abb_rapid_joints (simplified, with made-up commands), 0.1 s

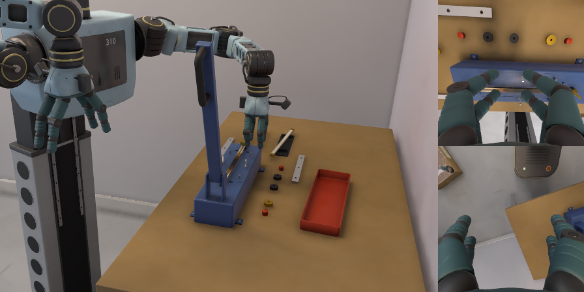R joints -3 120 23 132 -55 84 137, 329 -261 305, 0 0 -100, 0 100 0, 112, tips 19 -66 131, 19 66 131, -19 66 131, -19 -66 131. L joints 69 69 -73 116 -98 91 -23, 424 286 145, 1 0 -100, 36 -93 1, 34, tips 19 25 131, 19 -25 131, -19 -25 131, -19 24 131. Torso joints 710. Base. Camera 1034 -813 640, -51 77 -38, 82 57 3
T_ROB_R: MoveAbsJ [-2.7,119.6,23.4,132.1,-55.0,83.8,137.1], v10, fine, tool0;
T_ROB_R: g_MoveTo 111.7;
T_ROB_R: Set_thumb [18.6,-65.8,131.2];
T_ROB_R: Set_index [18.6,65.7,131.2];
T_ROB_R: Set_middle [-18.6,65.7,131.2];
T_ROB_R: Set_ring [-18.6,-65.7,131.2];
T_ROB_L: MoveAbsJ [69.2,69.4,-72.5,116.2,-97.9,90.6,-23.0], v10, fine, tool0;
T_ROB_L: g_MoveTo 33.7;
T_ROB_L: Set_thumb [18.6,24.8,131.2];
T_ROB_L: Set_index [18.6,-25.0,131.2];
T_ROB_L: Set_middle [-18.6,-24.9,131.4];
T_ROB_L: Set_ring [-18.6,24.4,131.1];
Set_torso [709.9];
Set_base [0.0,0.0,0.0];

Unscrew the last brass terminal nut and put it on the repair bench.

T_ROB_R: MoveAbsJ [-2.7,119.7,23.4,132.1,-55.1,83.7,137.1], v10, fine, tool0;
T_ROB_L: MoveAbsJ [67.8,77.9,-72.1,120.0,-95.1,89.6,-59.2], v400, fine, tool0;
T_ROB_L: g_MoveTo 33.4;
T_ROB_L: Set_thumb [18.6,24.7,131.2];
T_ROB_L: Set_index [18.6,-24.9,131.2];
T_ROB_L: Set_middle [-18.6,-25.8,131.7];
T_ROB_L: Set_ring [-18.6,25.0,131.3];
